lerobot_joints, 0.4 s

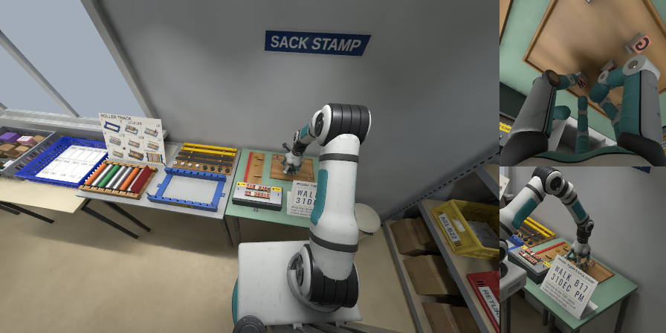R joints 10 45 96 5 38 102, 622 -82 57, 2 5 -100, -42 -91 -5, 28, tips 0 -25 148, 26 -9 109, 12 16 146, -12 17 147, -26 -8 108. Torso joints 731. Base. Camera 19 184 851, 62 -2 -78, -3 -100 0
{"j1.pos": 9.6, "j2.pos": 45.2, "j3.pos": 95.7, "j4.pos": 4.7, "j5.pos": 38.3, "j6.pos": 101.5, "grip.pos": 18, "thumb_x.pos": 0.0, "thumb_y.pos": -25.4, "thumb_z.pos": 147.8, "index_x.pos": 25.9, "index_y.pos": -8.5, "index_z.pos": 108.6, "middle_x.pos": 11.7, "middle_y.pos": 16.3, "middle_z.pos": 146.3, "ring_x.pos": -12.2, "ring_y.pos": 16.7, "ring_z.pos": 147.0, "little_x.pos": -25.7, "little_y.pos": -7.9, "little_z.pos": 108.5, "t1.pos": 730.5, "forward.pos": 0.0, "left.pos": 0.0, "turn_left.pos": 0.0}

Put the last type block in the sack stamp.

{"j1.pos": 9.7, "j2.pos": 46.9, "j3.pos": 95.7, "j4.pos": 4.8, "j5.pos": 36.6, "j6.pos": 101.2, "grip.pos": 18, "thumb_x.pos": 0.0, "thumb_y.pos": -25.3, "thumb_z.pos": 147.9, "index_x.pos": 26.0, "index_y.pos": -8.6, "index_z.pos": 108.8, "middle_x.pos": 11.7, "middle_y.pos": 16.2, "middle_z.pos": 146.3, "ring_x.pos": -12.1, "ring_y.pos": 16.4, "ring_z.pos": 146.7, "little_x.pos": -25.8, "little_y.pos": -7.9, "little_z.pos": 108.4, "t1.pos": 730.5, "forward.pos": -0.1, "left.pos": 0.1, "turn_left.pos": 0.0}
